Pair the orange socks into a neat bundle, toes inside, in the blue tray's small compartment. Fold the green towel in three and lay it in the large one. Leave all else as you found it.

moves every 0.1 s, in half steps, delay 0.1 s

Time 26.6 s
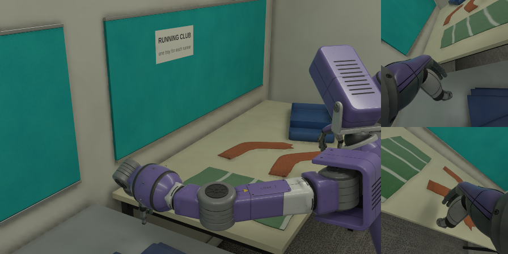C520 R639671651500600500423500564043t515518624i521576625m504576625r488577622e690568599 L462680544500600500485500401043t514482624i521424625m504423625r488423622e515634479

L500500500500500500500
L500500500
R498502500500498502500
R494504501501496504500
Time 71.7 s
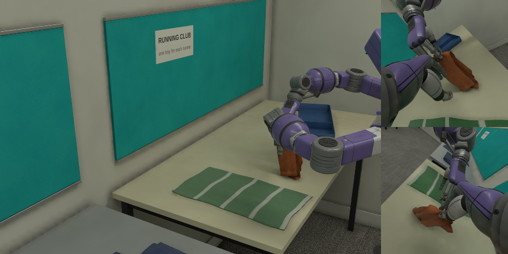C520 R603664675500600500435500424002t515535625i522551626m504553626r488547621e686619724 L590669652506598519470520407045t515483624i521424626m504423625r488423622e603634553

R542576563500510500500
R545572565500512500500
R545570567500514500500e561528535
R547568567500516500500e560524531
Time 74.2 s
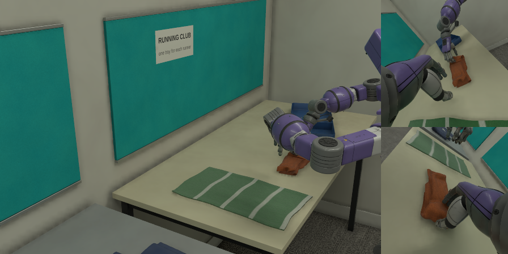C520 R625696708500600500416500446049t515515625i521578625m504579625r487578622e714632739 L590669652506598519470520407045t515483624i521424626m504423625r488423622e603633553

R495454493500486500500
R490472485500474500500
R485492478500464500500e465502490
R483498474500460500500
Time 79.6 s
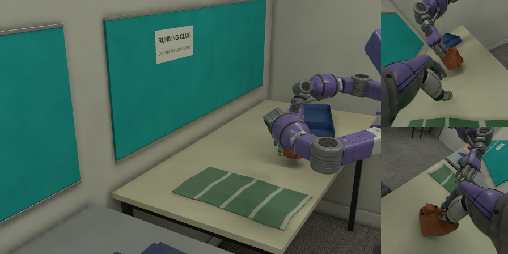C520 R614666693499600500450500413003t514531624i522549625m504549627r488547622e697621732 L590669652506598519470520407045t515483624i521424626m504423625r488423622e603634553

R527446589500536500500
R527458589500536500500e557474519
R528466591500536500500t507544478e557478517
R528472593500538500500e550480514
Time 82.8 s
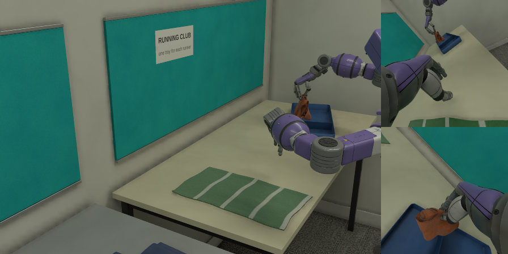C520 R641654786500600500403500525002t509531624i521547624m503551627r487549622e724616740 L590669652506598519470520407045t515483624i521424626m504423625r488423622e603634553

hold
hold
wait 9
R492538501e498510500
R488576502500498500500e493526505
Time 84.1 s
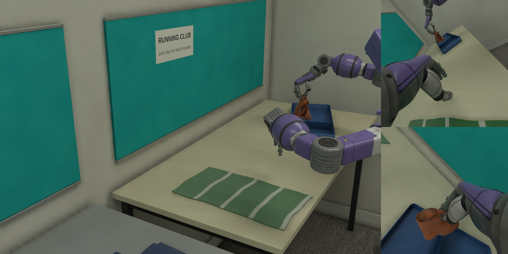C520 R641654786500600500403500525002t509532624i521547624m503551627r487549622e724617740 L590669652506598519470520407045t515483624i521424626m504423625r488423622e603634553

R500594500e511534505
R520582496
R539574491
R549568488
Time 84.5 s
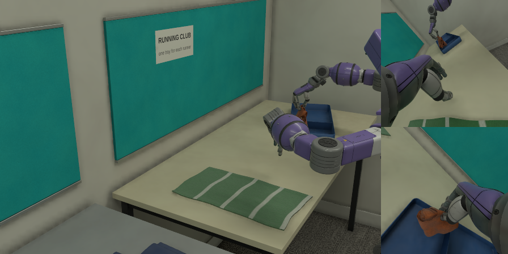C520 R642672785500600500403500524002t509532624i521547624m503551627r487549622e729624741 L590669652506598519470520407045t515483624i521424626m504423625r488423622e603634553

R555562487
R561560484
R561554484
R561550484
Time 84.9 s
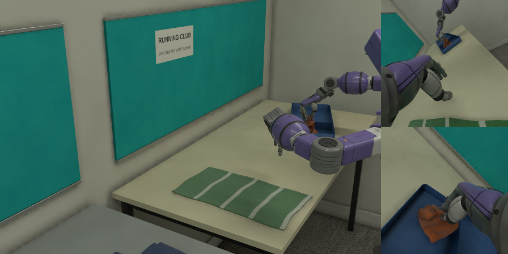C520 R654685783500600501403500524002t509532624i521546624m503551627r487549622e742628741 L590669652506598519470520407045t515483624i521424626m504423625r488423622e603634553

R557542485
R555538485e549502490
R535524492e531498492
R514508496
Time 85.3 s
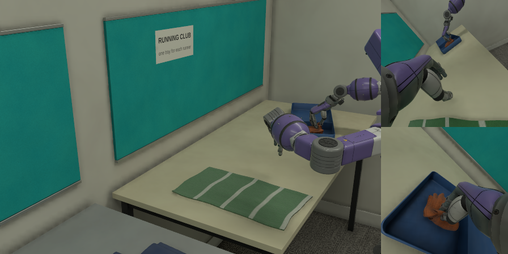C520 R665694780500600501403500524002t509531624i521546624m503551627r487549622e752630739 L590669652506598519470520407045t515483624i521424626m504423625r488423622e603633553

hold
hold
hold
hold
hold
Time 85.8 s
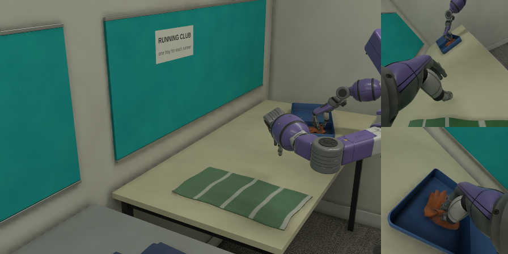C520 R666694780500600500403500524002t509532624i521546624m503551627r487549622e752630739 L590669652506598519470520407045t515483624i521424626m504423625r488423622e603634553

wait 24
Rt511543479 Lt500499500i500501500m500501500r500501500
Rt510538483i497482490m502487492r500501500 Lt500498500i500502500m500502500r500505500
R500498502t507519494i499503500m501502497r499511500 Lt500493499i500504499
R500496502t506497500i500519501m501514499r500516500 Lt500498500i500503500m500502500r500502500
R500494500t506489501i500522501m502519499r500520500 Lt500497500i500503500r500501500
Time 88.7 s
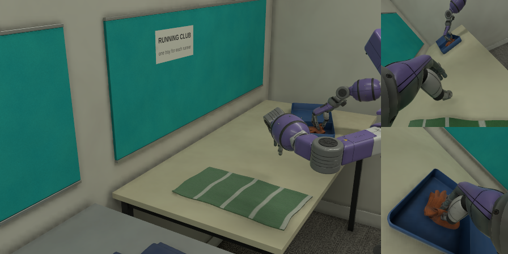C520 R666694780500600500403500524007t511535623i521555626m503558626r487559622e752630739 L590669652506598519470520407037t515479624i521427625m504425625r488428622e603634553

R500494500t505485501i500520499m502517499r501512499 Lt501489498i500507499m500504499
R500494500t502491500i500510499m501509499r501507499 Lt500498500i500501500m500501500
R500496500t500498500i500502500m500502500 Lt500492498i500505499m500504499
R500490500r500501500 Lt499505501i500497501m500501501
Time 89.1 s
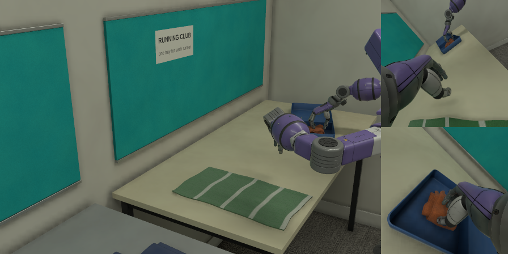C520 R666692780500600500403500524036t516521624i521573625m504573625r488572622e752629739 L590669652506598519470520407028t516473623i521431625m504428625r488428622e603634553

R500464500m500499500
R500434500i500499500
R498416498 Li500499500
R493418491
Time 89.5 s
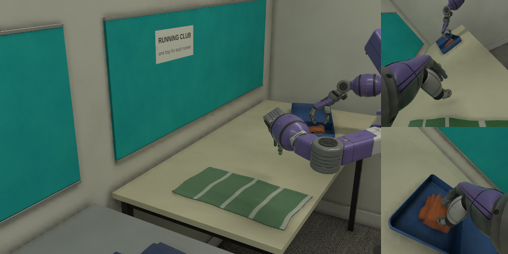C520 R666681780500600500403500524035t515522624i521572626m504572625r488572622e754627739 L590669652506598519470520407033t515477624i521429626m504429626r488428622e603634553

R471438463500508500500
R447460432500516500500e488478503
R430476412500520500500e472476504
R426486409500522500500e461478507
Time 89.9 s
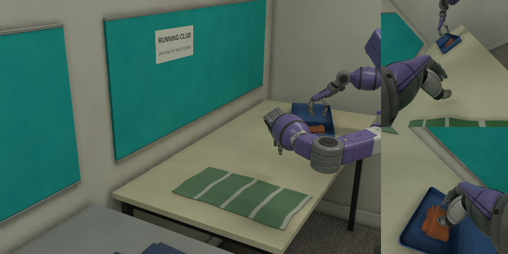C520 R657671768500600501406500533035t515522624i521571626m504572625r488572622e751622739 L590669652506598519470520407034t515477624i521429626m504429626r488428622e603633553

R428494408498522500500e449482509
R428496408498522500500e438482508
R428498408498522500500e426480505
R428502408500524500500 Le500498500
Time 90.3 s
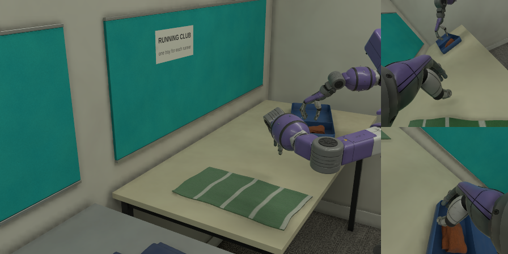C520 R642670748500600500412500548035t515522624i521571626m504572625r488572622e739618740 L590669652506598519470519407034t515477624i521429626m504429626r488428622e603634553

R428502408500524500500
R426502407500522500500
R426508407498522500500
R426504409500522502500
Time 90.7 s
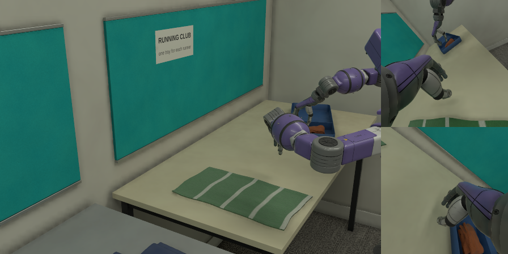C520 R627671729500600500421500561035t515522624i521571626m504572625r488572622e718615738 L590669652506598519470519407034t515477624i521429626m504429626r488428622e603633553

R428508408500522500500
R430510410500522500500e385494454
R428512408500522500500e386496444
R431512414500520502500e393498437
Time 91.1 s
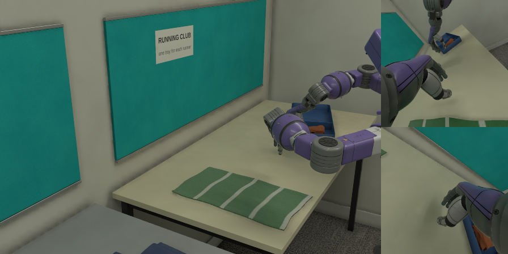C520 R612673710500600500432500573035t515522624i521571626m504572625r488572622e695614729 L590669652506598519470519407034t515477624i521429626m504429626r488428622e603633553

R456510443500514500500
R485504478
R500500500
hold
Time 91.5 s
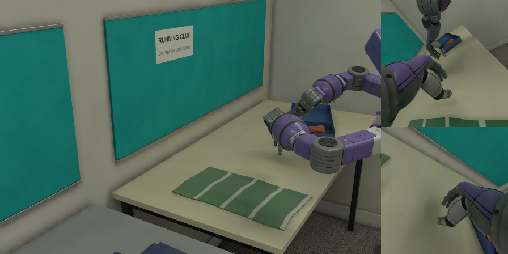C520 R607674703501600500437500578035t515522624i521571626m504572625r488572622e686614723 L590669652506598519470520407034t515477624i521429626m504429626r488428622e603633553

hold
hold
hold
L498504502498496498500
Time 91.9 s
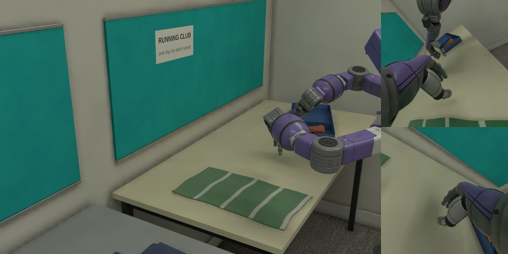C520 R607674703500600500437500577035t515522624i521571626m504572625r488572622e686614724 L590669652506598519470520407034t515477624i521429626m504429626r488428622e603633553

L493508507492490497500
L490514513485482494500
L484518520481474494500
L479520523479466495500e487490528
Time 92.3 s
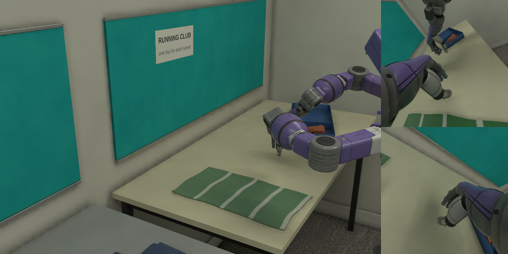C520 R607674703500600500437500577035t515522624i521571626m504572625r488572622e686614724 L588672654508599510482512402034t515477624i521429626m504429626r488428622e602633557

L475522527479460497500e486486534
L470520532480454499500e485484540
L466516535482448500500e485482542
L460510535486446504500e487480542
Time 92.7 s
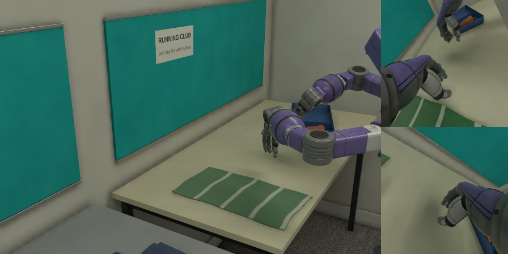C520 R607674703500600500437500577035t515522624i521571626m504572625r488572622e686614724 L582676659509600498514497401034t515477624i521429626m504429626r488428622e598630565

L458502538491446507500e489478542
L460496537495450509500e491476541
L462494535499454510500e493482537
L466490531503462510500e496482529
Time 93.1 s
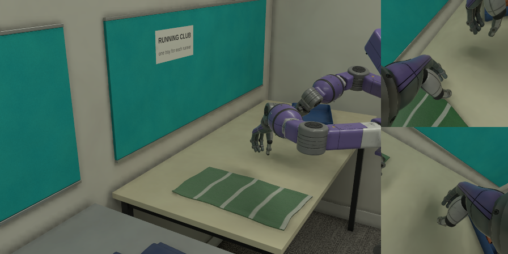C520 R607674703500600500437500577035t515522624i521571626m504572625r488572622e686614724 L573676667505600496548494413034t515477624i521429626m504429626r488428622e596626573

L471490526505468509500e497482525
L478488519505478507500e498486518
L487496512503486506500e499492510
hold
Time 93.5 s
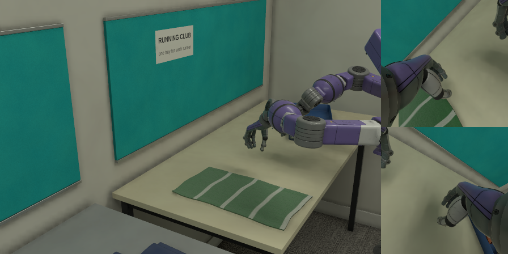C520 R607674703500600500437500577035t515522624i521571626m504572625r488572622e686614724 L568674671501600500563499423034t515477624i521429626m504429626r488428622e596623578

hold
hold
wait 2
B503504503
B508510510
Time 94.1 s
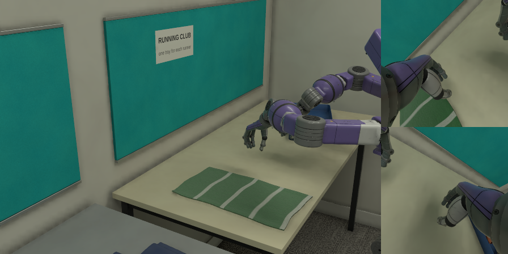C520 R607674703500600500437500577035t515522624i521571626m504572625r488572622e686614724 L568674671500600500564500423034t515477624i521429626m504429626r488428622e596623578

B514517518
B519523525
B523529530
B526533535
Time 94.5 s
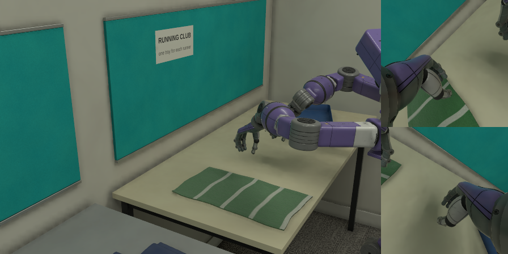C520 R593674694500600500432500574035t515522624i521571626m504572625r488572622e674614720 L555674661500600500568500426034t515477624i521429626m504429626r488428622e590623570

L498500498 B528536538
B528537538
B527535536
B526533534
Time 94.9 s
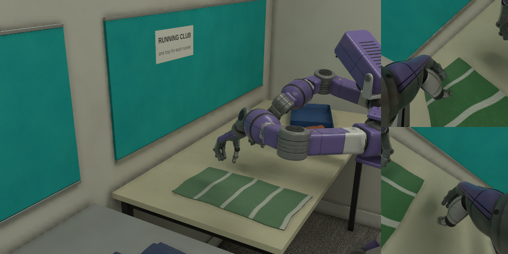C520 R566674676500600500425500566035t515522624i521571626m504572625r488572622e645614711 L533674638500600500575500434034t515477624i521429626m504429626r488428622e577623553

B522527529
B517522524
B512515517
B506508509
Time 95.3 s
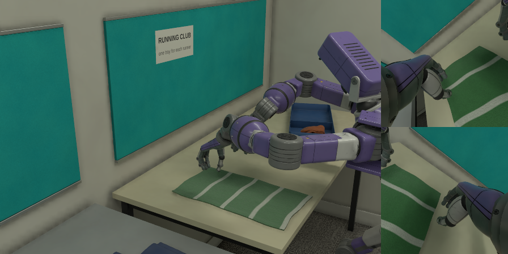C520 R547674659501600500420500559035t515522624i521571626m504572625r488572622e619614699 L517674618500600500581500441034t515477624i521429626m504429626r488428622e567623535

hold
hold
hold
hold
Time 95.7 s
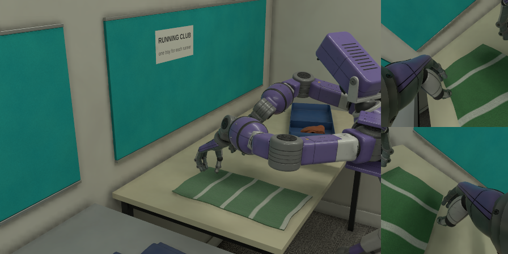C520 R547674658500600500419500559035t515522624i521571626m504572625r488572622e618614698 L517674618500600500581500441034t515477624i521429626m504429626r488428622e567623534

hold
R495546495 L497544494
R493590489 L495588491
R493614489e480558484 L495614489
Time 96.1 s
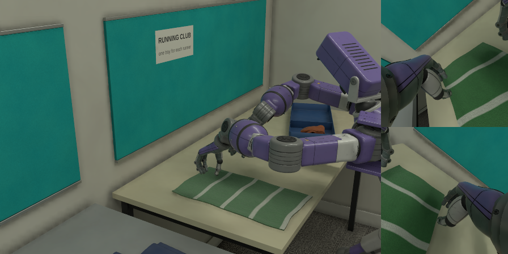C520 R546682657500600500419500559035t515522624i521571626m504572625r488572622e616619697 L516682617500600500581500441034t515477624i521429626m504429626r488428622e567626534

R495610493e486556488 L497612492
R499590496e491552491 L499592496
R500562500e495536495 L500562500
R500534500 L500534500
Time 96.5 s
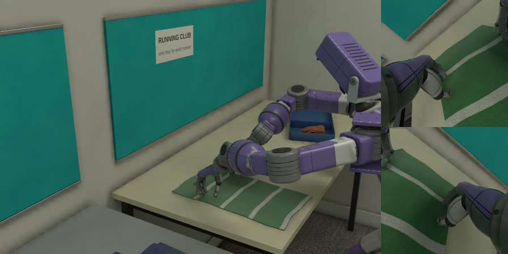C520 R545701656501600500419500559035t515522624i521571626m504572625r488572622e614629695 L516701616500600500581499441034t515477624i521429626m504429626r488428622e566634535

hold
Rt500501500 Lm500499500
Lm500499500
Rt500503500i500497500m500498500r500497500 Lt500497500i500503500m500503500r500503500
Rt500505500i500495500m500496500r500495500 Lt500495500i500505500m500505500r500505500
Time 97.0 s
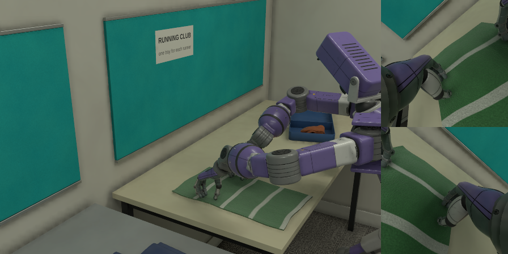C520 R545702656500600500419500559034t515522624i521571625m504571625r488572622e614630694 L515702616500600500581500441033t515478624i521429625m504430625r488428622e566635535

Ri500495500r500495500 Lr500505500
Rt500505500i500495500m500496500r500495500 Lt500495500i500505500m500505500r500505500
Rt501505500i500495500m500496501r500495500 Lt500495500i500505500m500504500r500505500
Rt501505500i500495500m500496501r500495500 Lt500495500i500505500m500504500r500505500
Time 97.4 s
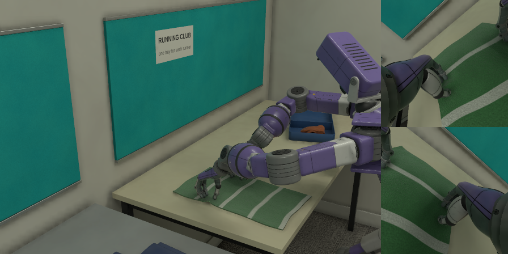C520 R545702656500600500419500559025t514526624i521566626m504567625r488565622e614630694 L515702616500600500581500441023t514473624i521435625m504436625r488435622e566635535

Rt500505500i500494500m500495500r500495500 Lt501495500i500505500m500504500r500505500
Rt500505500i500494500m500495500r500495500 Lt501495500i500505500m500504500r500505500
Rt500505500i500494500m500495500r500495500 Lt500494500i500506500m500504501r500505500
Rt500506500i500494500m500495500r500495500 Lt500494500i500506500m500504501r500505500
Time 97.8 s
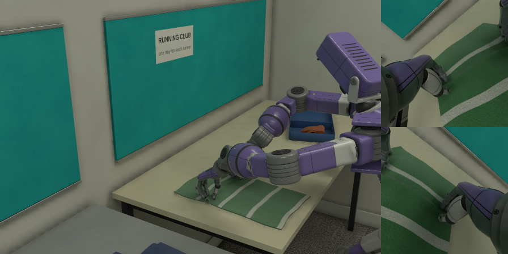C520 R545702656500600500419500559014t515530625i521559626m504560625r488559622e614630694 L515702616500600500581500441012t515468625i521441626m504441625r488441622e566635535

Rt500506500i500494500m500495500r500495500 Lt500494500i500506500m500505500r500505500
Rt500506499i500493499m500495500r500495500 Lt500494500i500507500m500506500r500505500
Rt500507500i500493499m500495500r500495500 Lt500493500i500507499m500506500r500505500
Rt500506500i500494499m500495500r500495500 Lt500492499i500507498m500506500r500505500
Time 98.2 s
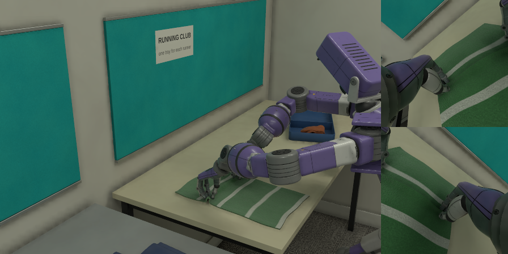C520 R545701656500600500419500559005t515534625i521553626m504555625r488553622e614630694 L515701616500600500581500441004t515465625i521446626m504446626r487447622e566635535

Rt500503499m500494500r500495500 Lt501493498i500504499r500505500
Ri499497499m500494499 Lt501484495i499510496m500505497
Rt501512497i499494498m500497498 Lt502475491i498515494m501507496
Rt502522494i499490496m500497497 L501510496t503469487i498518492m501508495
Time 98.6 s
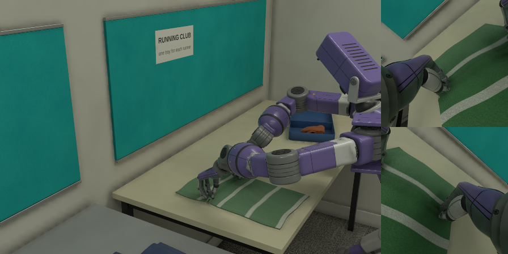C520 R545701656500600500419500559002t515533626i521550626m504551626r488547622e614629694 L515701616500600500581500441002t515465626i521448626m504449626r487453622e566635535

Rt503530489i499486494m500494496 Lt503470488
Rt503530488i498484493
R500502502m501492496 L500502498t503471488
R500462502 L500462498
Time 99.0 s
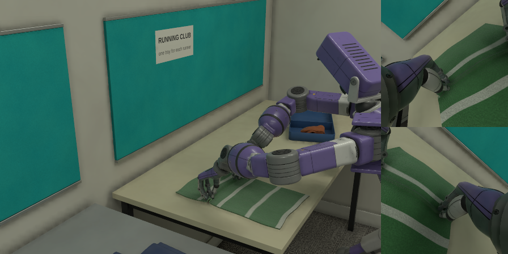C520 R545702655500600500419500559000t514537625i526550626m503552626r488547622e614630694 L516701616500600500581500441000t515463626i522448626m504448626r487454622e566635535

R502416502500500502500e509450511 L501416496500500500500e504458485
R511386495505500507500e511432511 L511384491505500507500e514450466
R523388487510500513500e511434505 L520388483510500513500e521458455
R519432488 L516434486507500509500e518480464
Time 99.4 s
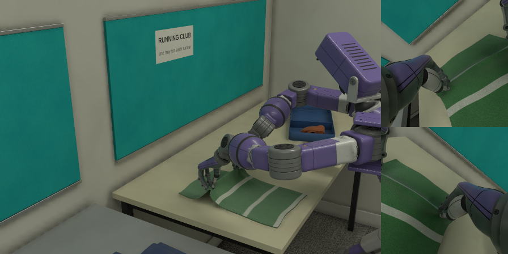C520 R546684655496600502419496559000t513537625i523551626m504552626r488546622e616618696 L517684615497600502581504441000t515463626i522448626m504449626r487454622e569627529

Rt504528489 L505474493
L498500500500500500500
R498502502502500500500
hold
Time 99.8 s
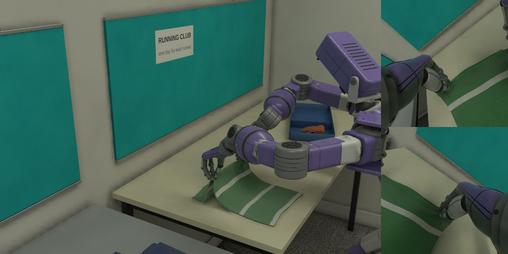C520 R548679654494600504419493559000t513538625i523551626m504552626r488546622e616616696 L518679614494600505581508441000t515463626i522448626m504449626r487454622e570626527

hold
L500500500
hold
hold
R515460488510500513500 L511460491505500507500
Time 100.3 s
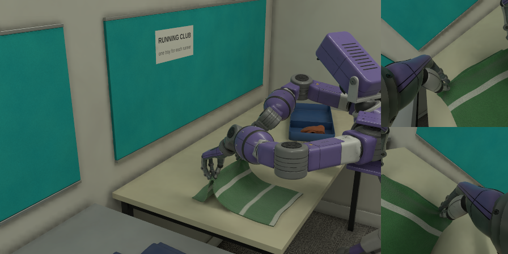C520 R548679654493600505419492559000t513538625i523551626m504552626r488546622e616616696 L518679614494600505581508441000t515463626i522448626m504449626r487454622e570626527

R527420478517500526500 L520420481510500513500
R531394474522500531500e506438483 L523392477512500517500
R524396481522500529500e507434479 L522392481512500515500
R515394490521500524500e512436480 L517390488509500511500
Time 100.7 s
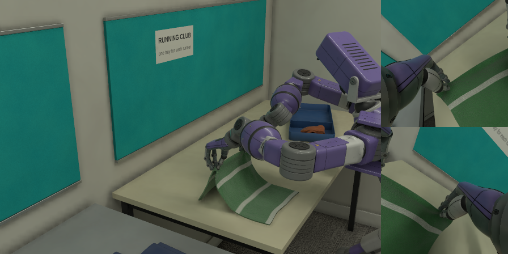C520 R551665651479597514422474557000t513538625i523551626m504552626r488546622e617609695 L521665611486598510580517442000t515463626i522448626m504448626r487454622e574623521

R510388497517500520500e519440488 L511386493507500509500
R501390508509498511500e528446500 L508388501502496504500
R492392519505496505500e538452513 L503390512500492500500
R481398539502490502500e546464528 L501396524498486498500
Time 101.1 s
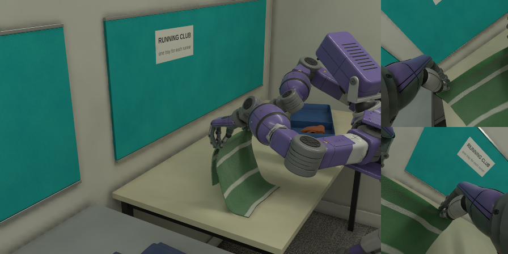C520 R553639651464590525427456552000t513538625i523552626m504553626r488546622e623593693 L524639610479597515579526445000t515463626i522448626m504448626r487454622e576614520

R470406552500486500500i496483493e549476538 L500406532498480498500
R462414565500482500500e542500545 L501412542498474496500
R457424574500480502500e534520548 L502422548498470496500
R450442583500478502500 L501438554498466496500
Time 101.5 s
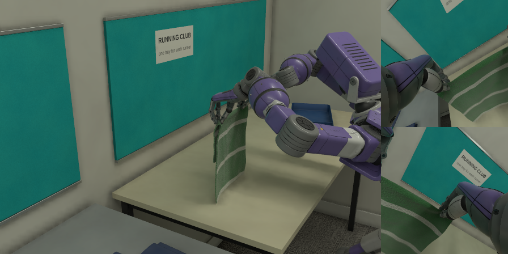C520 R546620661462590522422456544000t512538625i521552626m504552626r488546622e631592701 L524620617480597511587523457000t515463626i522448626m504448626r487454622e571603534

R445452588500474502500 L502452562498462496500e494438598
R441468590500472502500 L505466568498462496500
R441476588501474504500 L505476568498462496500
R438488586501474504500 L505486572499462494500
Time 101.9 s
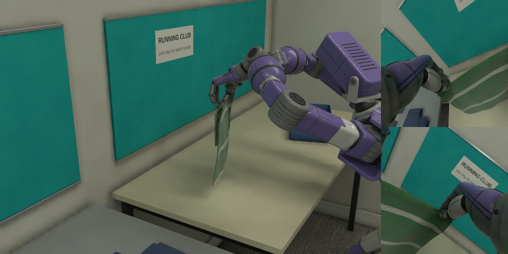C520 R534610678458590515415456529000t512538625i520552626m504552626r488546622e635597708 L525610630481598504596519481000t514463626i522448626m504448626r487454622e570592556

R438494582501474504500 L503492572499462494500
R438500584501472504500 L504496578499460496500
R438502582501472506500e475526493 L504498580499460496500
R439504576501474504500 L506500580499462496500
